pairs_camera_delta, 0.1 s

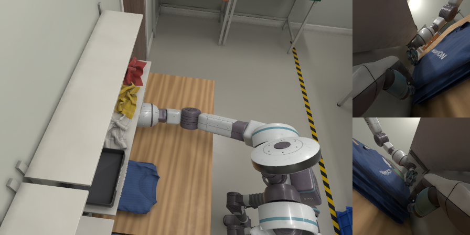R -412 221 1468, -35 89 30, 2 33 -94, 0, tips 21 50 152, 30 70 155, 6 68 153. L -436 413 1326, -27 6 96, -8 99 -8, 0, tips 21 -50 152, 30 -72 155, 6 -67 153. Base. Camera 2194, 7 -58 -81

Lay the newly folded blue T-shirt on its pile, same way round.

R: position x=+0 y=+0 z=+0 grip=+6 thumb thumb_x=+1 thumb_y=-6 thumb_z=+2 index index_x=+0 index_y=+1 index_z=-1 middle middle_x=+0 middle_y=+4 middle_z=+2 | L: position x=+0 y=+0 z=+0 rotation rx=-0.1 ry=-0.1 rz=+0.0 grip=+7 thumb thumb_x=+1 thumb_y=+7 thumb_z=+1 index index_x=-1 index_y=+1 index_z=-1 middle middle_x=+0 middle_y=-5 middle_z=+2 | base forward=+0 left=+0 turn_left=+0.0
